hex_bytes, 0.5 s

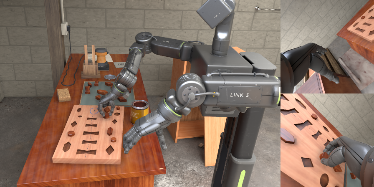R -133 669 1127, 0 100 0, -100 0 -8, 18, tips 13 22 104, 20 53 105, 5 53 105, -8 36 47, -18 35 43. L 33 448 594, 0 100 0, 100 0 1, 81, tips 13 10 103, 18 -89 104, 3 -90 105, -11 -90 102, -24 -88 86. Base. Camera 720, 2 44 90, 100 -4 0

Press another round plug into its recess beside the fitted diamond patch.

800800800800800800F70800800800800800800800800800800800800800800800800800800800800800000800800800800800800800800800800800800800800800800800800
